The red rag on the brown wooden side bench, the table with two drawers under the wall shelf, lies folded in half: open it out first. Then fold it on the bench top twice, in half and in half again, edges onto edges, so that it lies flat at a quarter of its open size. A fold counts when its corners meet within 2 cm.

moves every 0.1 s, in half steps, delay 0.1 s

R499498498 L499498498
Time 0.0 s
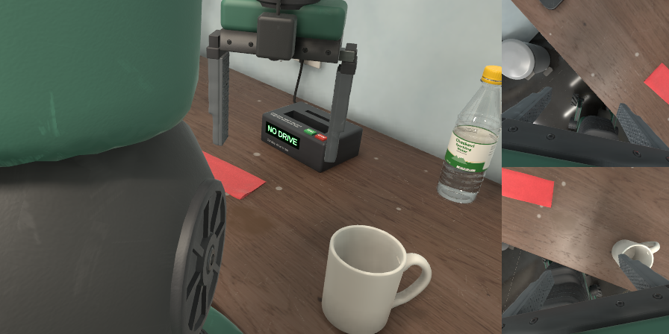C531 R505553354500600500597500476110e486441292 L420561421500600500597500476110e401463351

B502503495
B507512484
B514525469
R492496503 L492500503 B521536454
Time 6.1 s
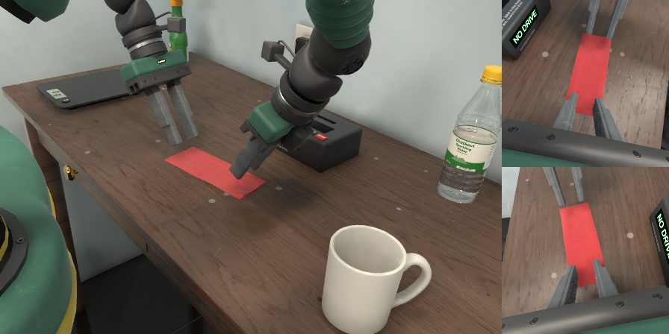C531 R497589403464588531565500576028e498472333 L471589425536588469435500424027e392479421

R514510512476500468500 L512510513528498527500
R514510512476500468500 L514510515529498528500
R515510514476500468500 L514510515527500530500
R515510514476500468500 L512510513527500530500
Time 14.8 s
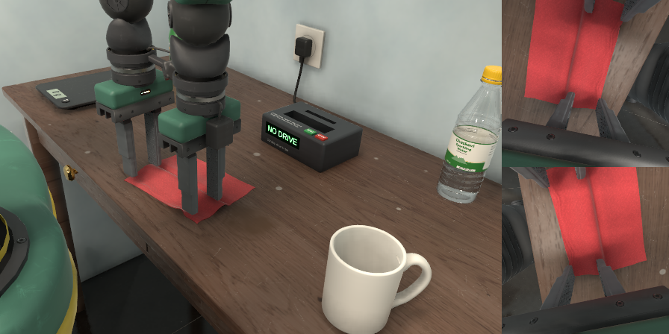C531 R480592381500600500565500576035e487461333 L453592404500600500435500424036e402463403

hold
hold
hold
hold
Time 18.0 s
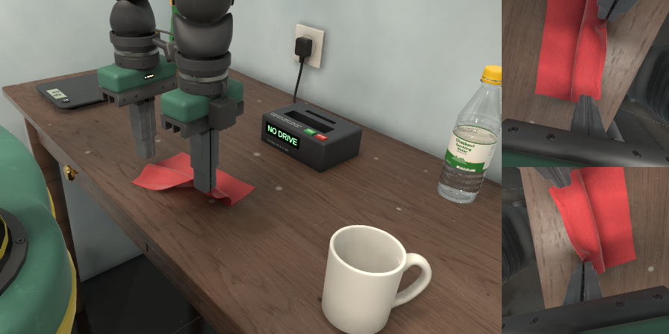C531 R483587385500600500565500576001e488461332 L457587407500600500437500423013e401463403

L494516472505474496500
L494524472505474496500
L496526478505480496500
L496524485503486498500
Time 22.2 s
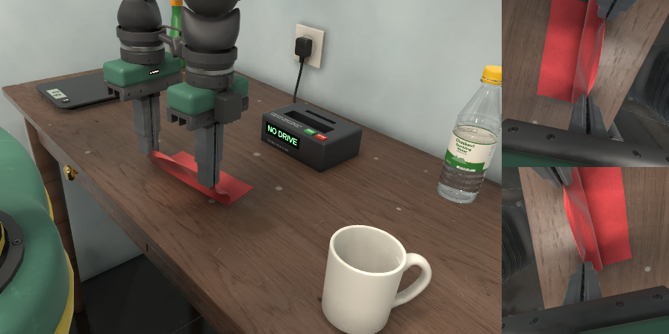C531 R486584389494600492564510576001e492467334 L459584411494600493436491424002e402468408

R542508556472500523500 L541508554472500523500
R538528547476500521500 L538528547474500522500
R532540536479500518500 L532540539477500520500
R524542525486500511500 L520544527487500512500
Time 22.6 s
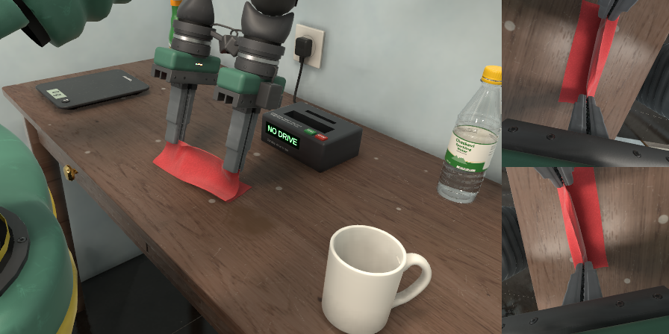C531 R494589400478594474560534572001e498490348 L468589422478594474440466428002e415493416

R513536518494500505522 L512536516496500505522
R506516508 L505516506500500500500
R501498502 L501500502
R500490500 L501490502
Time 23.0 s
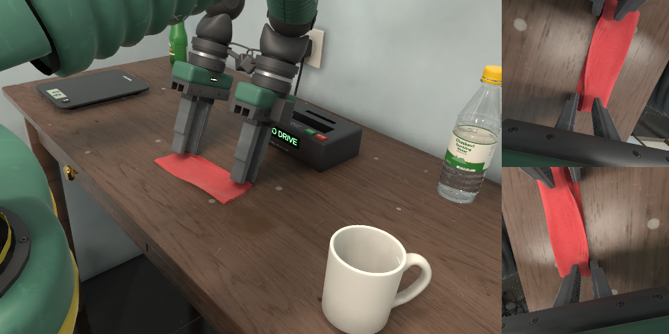C531 R497594402476593471559538571023e498498352 L470594425476593471441463429024e419501415

R501486502503500498500 L501486502502500499500
R505474506508500491500 L506474505510500493500
R506464508516500485518 L508464507519500486517
R496472498523500480500 L495472496523500480500
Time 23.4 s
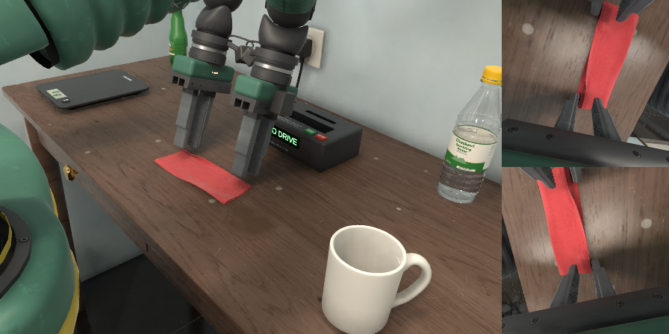C531 R498590404481595477561530573030e498491349 L471590426481596478439471427029e416493415

R485488484526500478500 L482488483526500478500
R474502469526500478500 L476502471526500478500e453420488
R472510463526500481500 L471510464523500480500
R477520472518500487500 L476520471516500485500
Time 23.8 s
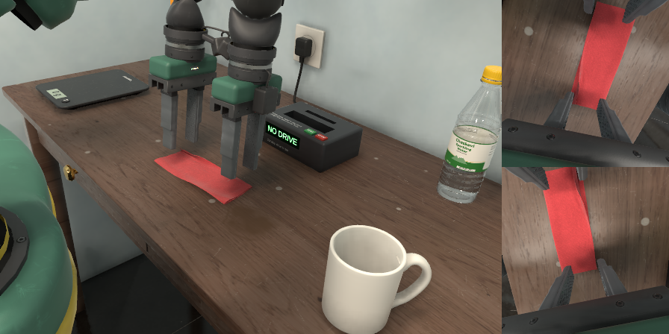C531 R494590399497600496564505577041e494473340 L467590421496600496436494423041e407476412

R488528487510500493500 L488530487510500493500
R498530501e506518508 L500532500503500498500
R505526506 L505526506
R505514504 L504512505
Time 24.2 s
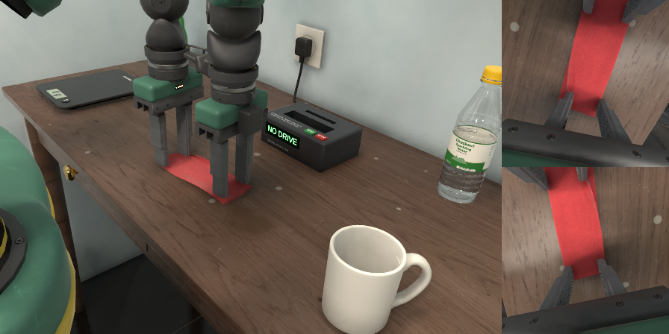C531 R493596398500600500564500577041e494474340 L466596420500600500436500423041e408476411

R500498500 L500498500
R499474498 L499474498
R499450498 L500450500
R499456498 L499458498
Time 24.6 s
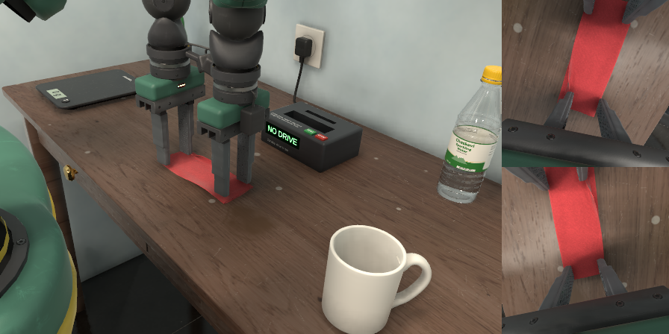C531 R493592398500600500564500577041e493471339 L467592420500600500436500423041e406473410

hold
L497496500
hold
hold
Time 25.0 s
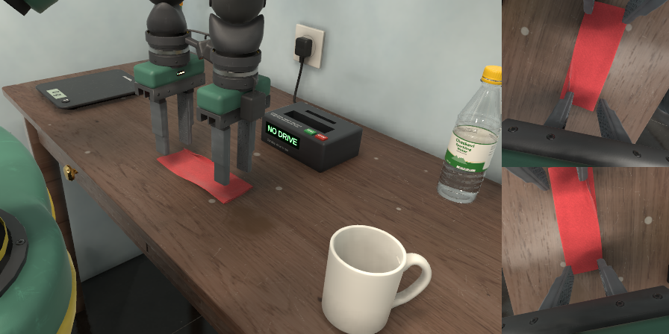C531 R493589398500600500564500577041e493471338 L466590420500600500436500423041e406473410

hold
R498496497 L498496497
R498496497
hold
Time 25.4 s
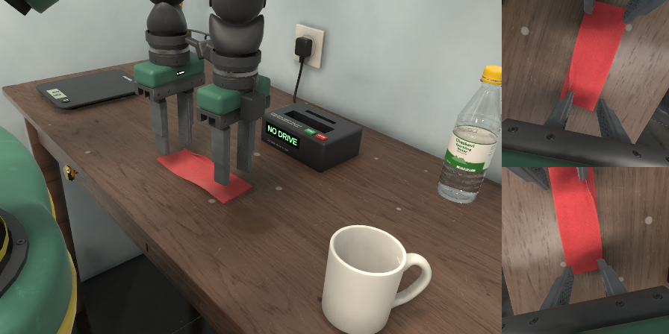C531 R493589398500600500564500577041e493470338 L466589420500600500436500423041e406472410

hold
L494504502502506499479
L490512507503512498500
L493520508503512498500
L498524504502508496500
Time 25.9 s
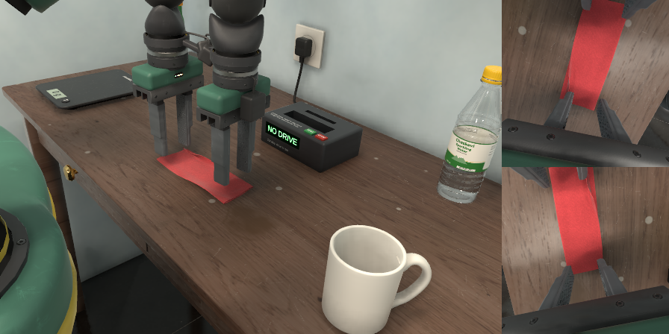C531 R493589398500600500564500577041e493470338 L465591421501600501432501427041e405473410

L500522500
L499518498502502499500
L499510498
L499502498500500500508
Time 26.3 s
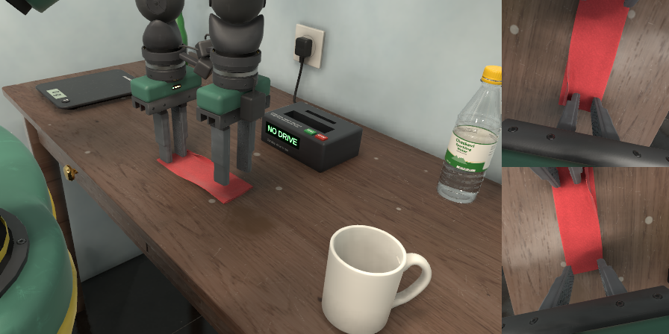C531 R493589398500600500564500577041e493470338 L465596422502600502430503429020e407475411

L501500502500500500500
L504500505500500500508
L505500506
L505500506500500500508
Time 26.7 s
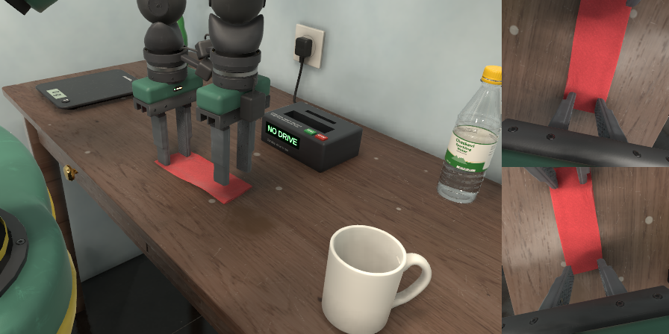C531 R493589398500600500564500577041e493470338 L466596422502600502430503429036e407476411

L506500508
L505500506
L504500505498500501500
L502498503497500502500
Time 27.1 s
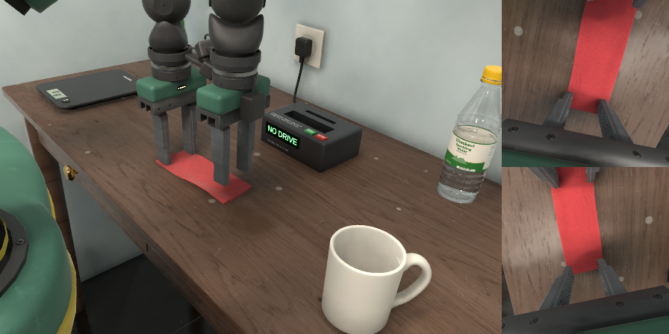C531 R493589398500600500564500577041e493470338 L467596423501600502430502429044e407477412

L500488500
L500476500
L499464498
L498462497
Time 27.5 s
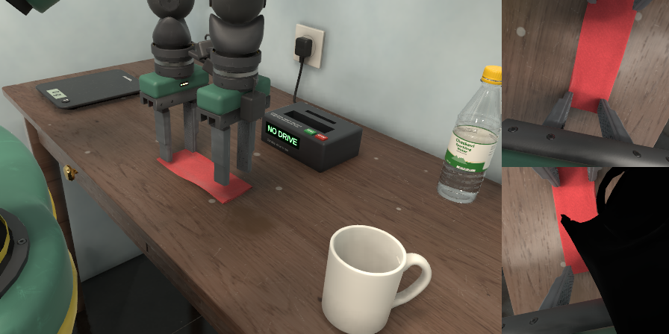C531 R493589398500600500564500577041e493470338 L468593424500600500430500429043e406476412

L496474498
hold
L499496498
hold
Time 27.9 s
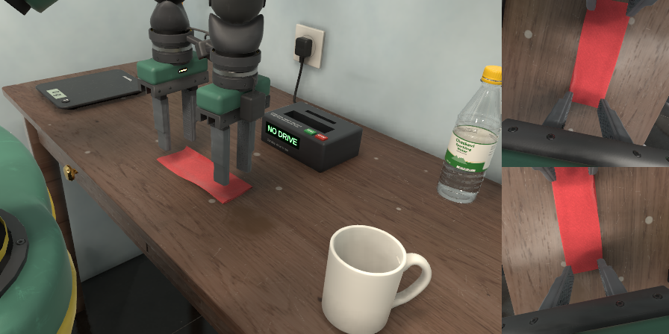C531 R493589398500600500564500577041e493470338 L467589424500600500430500429043e405474411

hold
hold
R490492507502516499486 L478476521490500490540
R480490517502532499500 L455454544480500480540
R474488522500538497500 L439444555474500475540
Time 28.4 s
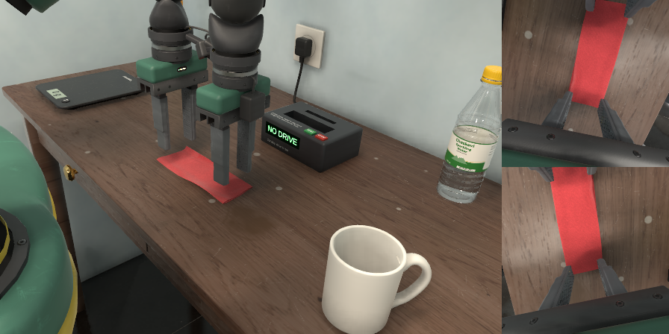C531 R492589399500600500570500572035e491470339 L465586426505600496430500429059e396472415

R472488523500538497500 L436448558472500473534
R474490522499538498500 L439454555472500473500e384530545
R477492522500538500500 L442458553474500475500e394542539
R477494520502538499500 L446462551475500476500
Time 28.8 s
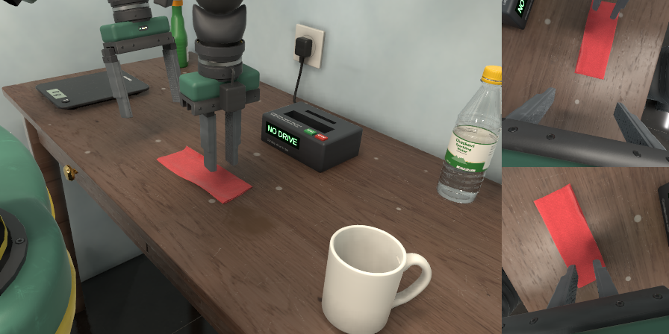C531 R487587404502600500587499549027e486469344 L452576438523595477430500429100e372476423

R477492520502538499500 L449468546476500478500
R477492520500538497500 L452472539479500478500
R477496520499536498500 L458478534481500482500
R480498520500536500500 L476486521
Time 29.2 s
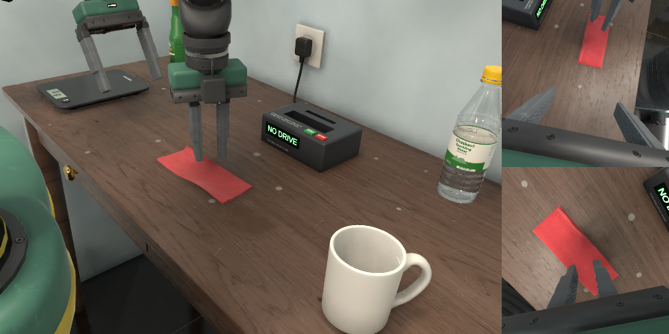C531 R482586409503600499597497523027e480470348 L442570448537585463430500429100e359485427

R480498520502538499500 L492494506496500498500
R479496518502538499500
R479496518502538499500 L501496494500500500500
R477500520500538497500
